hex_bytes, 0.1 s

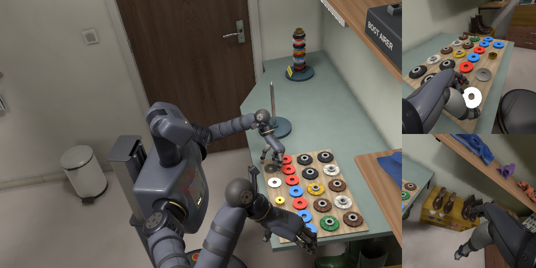R 78 869 590, 0 100 0, 98 0 -22, 96, tips 15 -12 123, 21 106 124, 4 106 125, -13 107 122, -28 104 102. L 103 1222 1230, -33 87 -36, -77 -3 64, 46, tips 15 -5 124, 15 -88 126, 6 -43 74, -10 -40 66, -21 -39 60. Camera 1256, -11 62 77, 98 18 0

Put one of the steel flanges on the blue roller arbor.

8008008008008008000008008008008008008008008008008008008008008008007E77FD82F800800800863800800800800800800800800800800800800800800800
